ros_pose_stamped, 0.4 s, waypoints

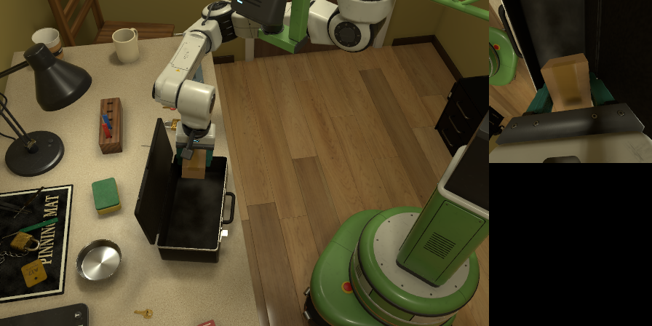R 547 378 932, 10 6 -99, 79 60 12, 63. Camera 8 895 1876, 36 -49 -79, -81 -59 0
pose: {position: {x: 0.5471, y: 0.3775, z: 0.9325}, orientation: {x: 0.446, y: 0.893, z: 0.050, w: 0.033}}
gripper: {position: 0.0632}

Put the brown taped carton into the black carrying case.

pose: {position: {x: 0.5148, y: 0.4150, z: 0.9316}, orientation: {x: 0.480, y: 0.875, z: 0.055, w: 0.031}}
gripper: {position: 0.0610}
